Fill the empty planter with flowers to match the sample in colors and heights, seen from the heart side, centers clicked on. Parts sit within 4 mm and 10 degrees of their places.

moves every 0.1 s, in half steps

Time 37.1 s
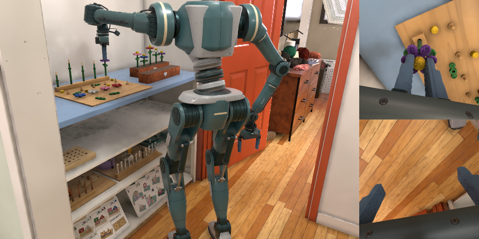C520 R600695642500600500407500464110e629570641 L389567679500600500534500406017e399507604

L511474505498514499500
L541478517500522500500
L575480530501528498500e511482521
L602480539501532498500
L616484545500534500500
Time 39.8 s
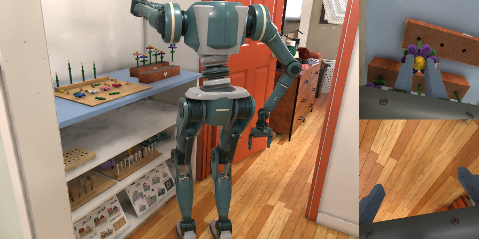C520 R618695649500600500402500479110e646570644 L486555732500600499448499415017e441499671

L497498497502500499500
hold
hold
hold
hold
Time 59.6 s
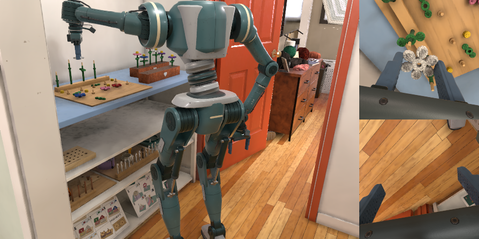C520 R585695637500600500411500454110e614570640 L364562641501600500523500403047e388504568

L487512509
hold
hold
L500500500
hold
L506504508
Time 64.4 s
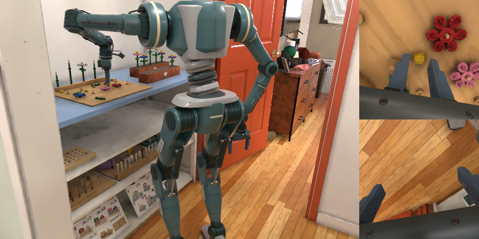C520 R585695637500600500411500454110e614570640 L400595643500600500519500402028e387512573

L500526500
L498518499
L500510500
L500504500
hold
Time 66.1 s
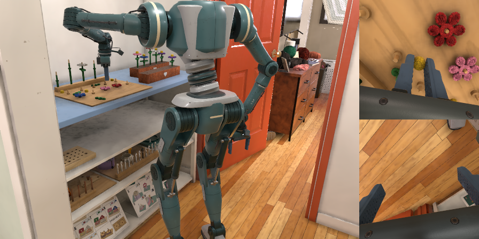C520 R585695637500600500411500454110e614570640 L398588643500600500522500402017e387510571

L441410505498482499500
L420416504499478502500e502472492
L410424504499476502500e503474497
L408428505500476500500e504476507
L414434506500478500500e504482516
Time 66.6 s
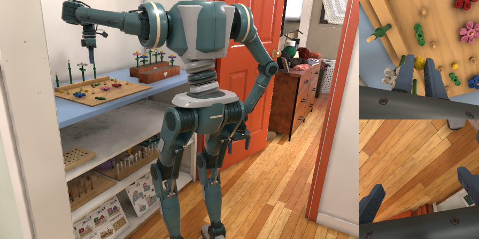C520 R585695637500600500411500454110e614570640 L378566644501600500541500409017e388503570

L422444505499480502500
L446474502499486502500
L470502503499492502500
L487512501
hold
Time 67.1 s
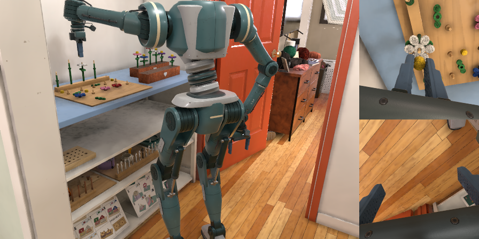C520 R585695637500600500411500454110e614570640 L366560645500600500550500414017e388502573

hold
hold
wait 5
L502510501
L503520503
L503522503
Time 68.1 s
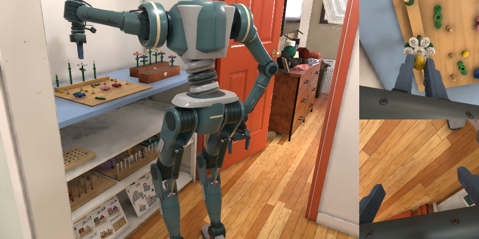C520 R585695637500600500411500454110e614570640 L366563645500600500551500414017e388503573

L503520503
L502516501
L500512500
L500510500
L500510500
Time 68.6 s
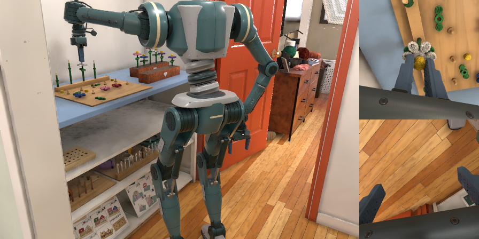C520 R585695637500600500411500454110e614570640 L367567646500600500550500414017e388504574

L500510500
L500510500
hold
hold
hold
L500508500
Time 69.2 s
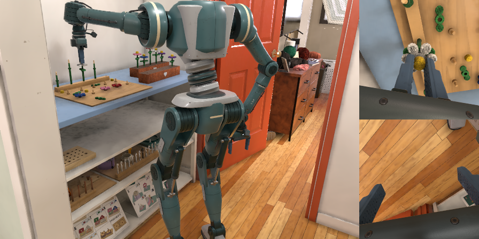C520 R585695637500600500411500454110e614570640 L367568646500600500550500414017e388505574

L500516500
L500516500
L501516498
hold
hold
L498504499
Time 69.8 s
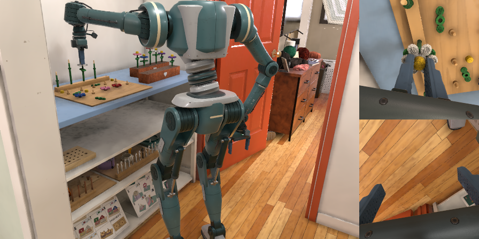C520 R585695637500600500411500454110e614570640 L367569646500600500550501414017e388506574

L498494499
L498482499
L500470500
L500464500
L500464500
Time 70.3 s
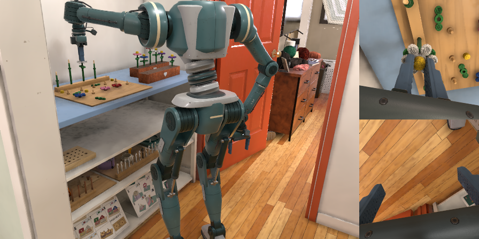C520 R585695637500600500411500454110e614570640 L367564646500600500550500414017e388504574

L502470501500506500500
L507476504500512500500
L533480517500522500500
L564480533500530500500e506484518
L591482546500536500500e509480529
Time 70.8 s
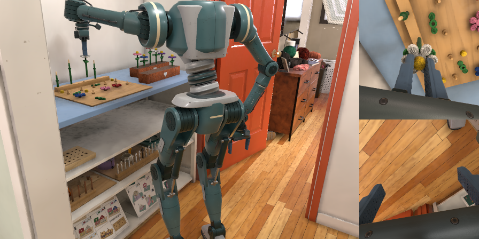C520 R585695637500600500411500454110e614570640 L373557649500600500537500407017e389501575

L608484553499536498500e513480538
L613486556501536498500
L613486556501536498500
L613486556500536500500
L613486556500536500500
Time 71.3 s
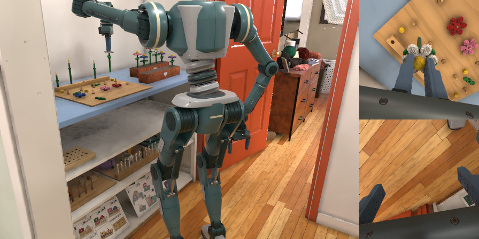C520 R585695637500600500411500454110e614570640 L403553663500600500504500400017e394497588

L613486556501536498500e536482569
L612486556501534498500
L608484555500534500500
L603488549500532500500
L583490540502526499500
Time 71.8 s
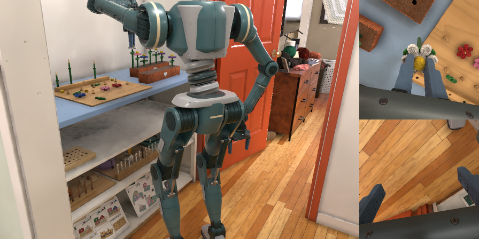C520 R585695637500600500411500454110e614570640 L433550677500600499472499404017e405493607

L557494527502518499500
L528496513500510500500
hold
L499500502
hold
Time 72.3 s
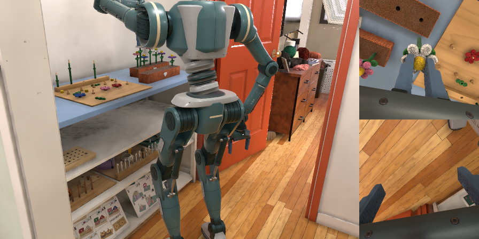C520 R585695637500600500411500454110e614570640 L440549680500600499464499407017e409493612

hold
B501499499
B503495495
L500500500 B508488488
B513481480
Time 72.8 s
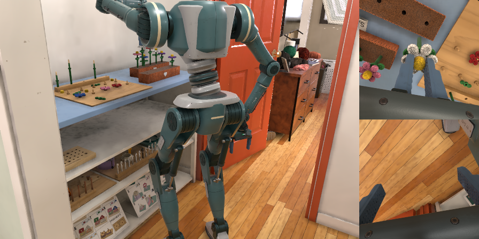C520 R588695639500600500410500456110e616570641 L445549685500600500462500408017e411493616

B518474472
L501500502500500500500 B521469468
L502500501 B522467466
B521469467
B518472470
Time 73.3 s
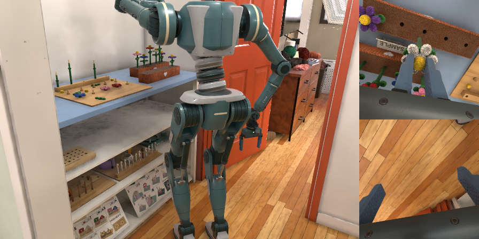C520 R605695647500600500406500467110e632570646 L468549711500600499451499413017e426493644

B515478476
B510485484
hold
hold
hold
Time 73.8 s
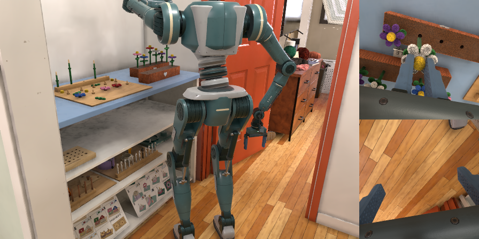C520 R611695649500600500404500471110e640570647 L476549718500600500448500415017e434493656

hold
hold
hold
hold
hold
L500514500
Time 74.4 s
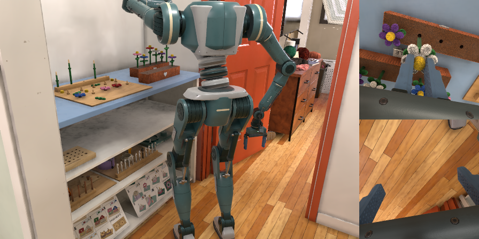C520 R611695649500600500404500471110e640570647 L476549718500600500448500415017e433493656

L498526499
L496530499
L498526499
L500522500
L500518500
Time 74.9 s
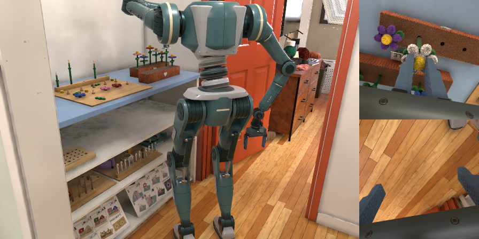C520 R611695649500600500404500471110e640570647 L476555718500600500448500415017e433496656

L500516500
L500516500
L500518500
L500518500
hold
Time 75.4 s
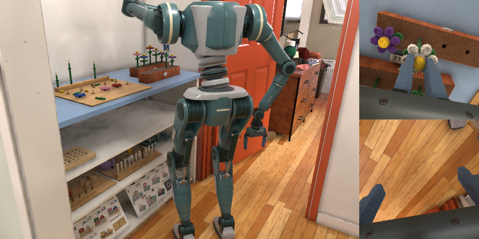C520 R611695649500600500404500471110e640570647 L476560718500600500448500415017e432499657

L500502500
hold
L500500500
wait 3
L499500498
hold
hold
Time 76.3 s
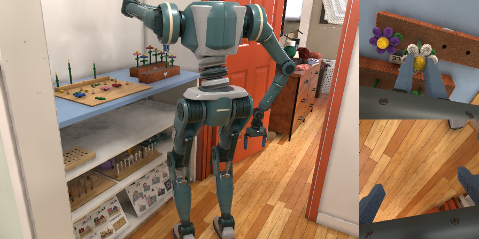C520 R611695649500600500404500471110e640570647 L476560718500600500448500415017e432499657

hold
L500512500
L500522500
L500522500
L500516500500500500510
hold
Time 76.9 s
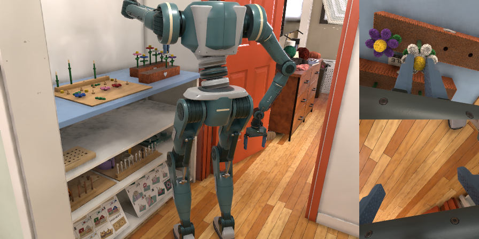C520 R611695649500600500404500471110e640570647 L476564718500600500448500415017e432501657

hold
L500500500
L500498500
L500484500
L500470500
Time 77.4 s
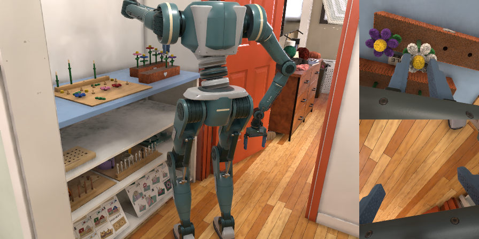C520 R611695649500600500404500471110e640570647 L476563718500600500448500415027e432500657

L498468499500494500500
L495474497500484500503
L477478484500466500500
L459484469500450500500
L433508449498442499500e446490445
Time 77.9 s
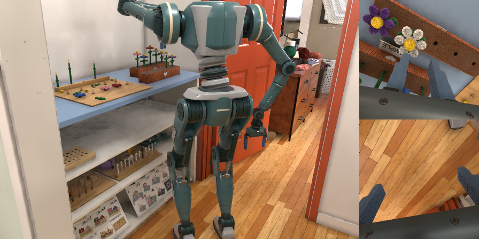C520 R611695649500600500404500471110e640570647 L470557713500600500474500403030e428497653

L415534437498442499500
L407548428500442500500
L407550428500442500500
L407548428500442500500
L407548430498442499500
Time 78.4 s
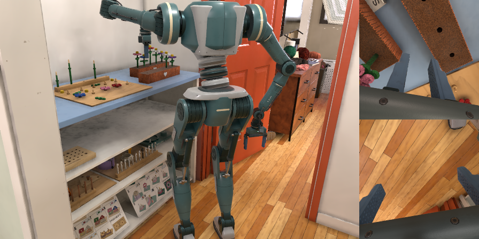C520 R611695649500600500404500471110e640570647 L444569695500600500528500404030e411501632

L407550428498442499500e459522411
L407550428500442500500e467522411
L407548428500442500500
L407546430500444500500
L410546433499446502500
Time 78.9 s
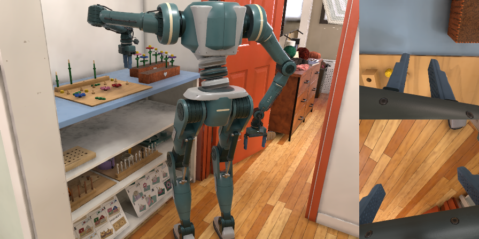C520 R611695649500600500404500471110e640571647 L419582677501600501573500432030e402508608

L419544438498450501500
L436532452498460499500
L455522468500472500500
L477512484499486502500
hold
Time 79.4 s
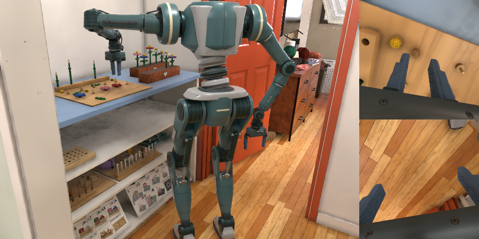C520 R611695649500600500404500471110e640571647 L407589668500600500589500454030e401513595

hold
hold
hold
B499502501
B496506504
B491512508
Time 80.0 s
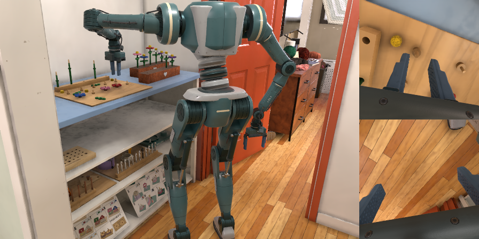C520 R610695649500600500405500470110e639571646 L406589667500600500589500454030e400513594

L499500498 B487518512
B483524515
B480529518
B477532520
B476534522
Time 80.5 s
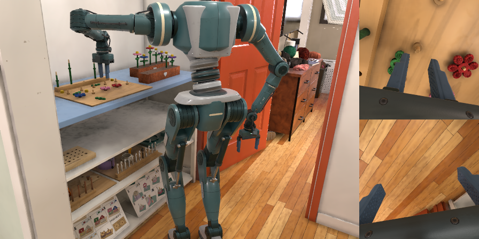C520 R597695640500600500406500465110e626571640 L392589646500600500591500459030e391513573

B475535523
B475534523
B476533522
B478530520
B481527517
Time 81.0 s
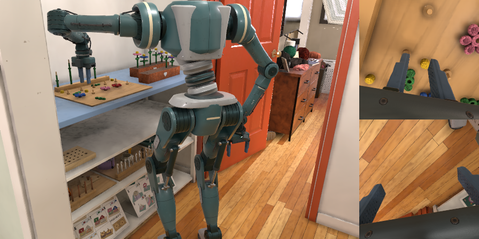C520 R581695627500600500410500457110e610571629 L376589616500600500594500467030e381513543

B484522514
B488517511
B493510507
L500500500500500500500 B497504503
hold
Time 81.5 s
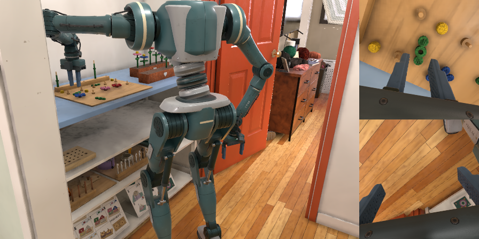C520 R574695621500600500411500454110e603571624 L370589602500600500595500470030e377513530

hold
hold
L500500500
hold
hold
L502526499
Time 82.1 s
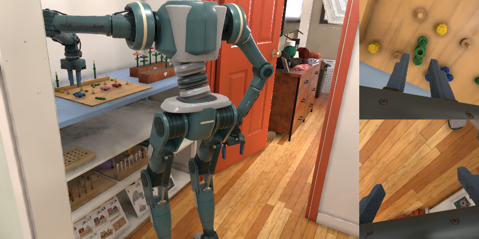C520 R574695621500600500411500454110e603571624 L370589603500600500595500470030e377513530

L502550499
L502548499
L501532498500498500500
L500518500
L500510500
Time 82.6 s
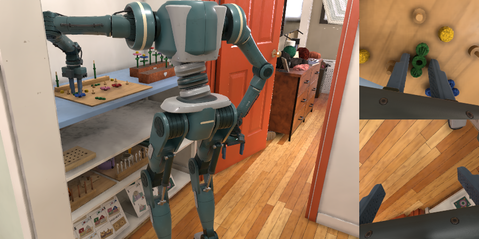C520 R574695621500600500411500454110e603571624 L370599602500600500596500471030e377514533

hold
hold
L500500500500500500470
hold
hold
hold
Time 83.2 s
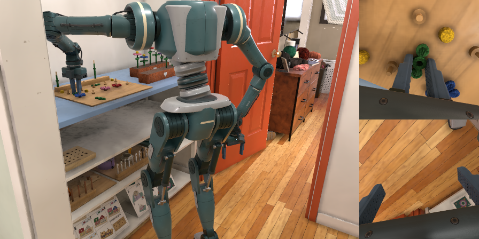C520 R574695621500600500411500454110e603571624 L370599602500600500596500471020e376514533

hold
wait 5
L500492500
L499482502500504500500
L499472502502514501500
L497466503501528502500
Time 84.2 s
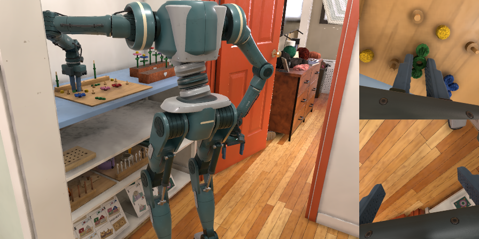C520 R574695621500600500411500454110e603571624 L370595603500600501593500464020e377514532

L488458507501546504500
L480454511502560507500
L475456516502568507500
L471462517502570509500
L468464521501570511500e500486508
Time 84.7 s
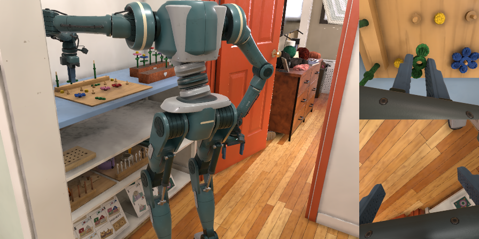C520 R574695621500600500411500454110e603571624 L364583606495600504559507419020e377513531

L468466521499570510500
L466466520499570510500
L466470518499570510500
L466468520499570512500
L468468521496570514500
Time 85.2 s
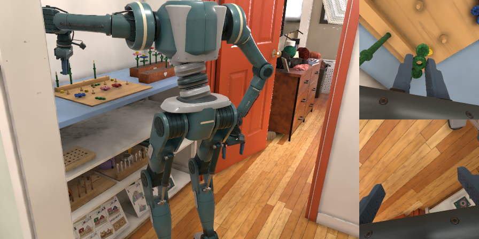C520 R574695621500600500411500454110e603571624 L356575612489599509497509400020e377510533

L468466521496570515500
L466468520496570515500
L468470521494568515500
L470476519495564513500e500484515
L478494513495546511500e499490510
